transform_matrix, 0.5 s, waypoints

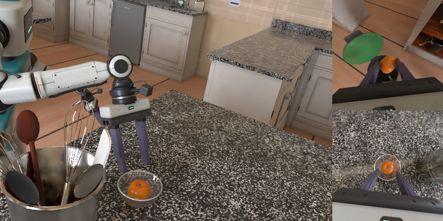R 475 -615 1019, 19 -36 -91, -89 -47 0, 64. L 486 334 593, 54 -9 -83, -11 -99 4, 60. Camera 323 -1287 1527, 27 85 -44, 96 -24 14
right matrix: 0.425 -0.885 0.189 0.475 -0.810 -0.465 -0.357 -0.615 0.404 -0.001 -0.915 1.019; gripper: 0.064
left matrix: 0.832 -0.114 0.543 0.486 -0.074 -0.993 -0.095 0.334 0.550 0.038 -0.834 0.593; gripper: 0.060

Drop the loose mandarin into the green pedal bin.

right matrix: 0.426 -0.885 0.188 0.475 -0.810 -0.465 -0.357 -0.615 0.403 -0.001 -0.915 1.018
left matrix: 0.863 0.030 0.504 0.479 0.026 -1.000 0.016 0.370 0.504 -0.001 -0.864 0.514; gripper: 0.082
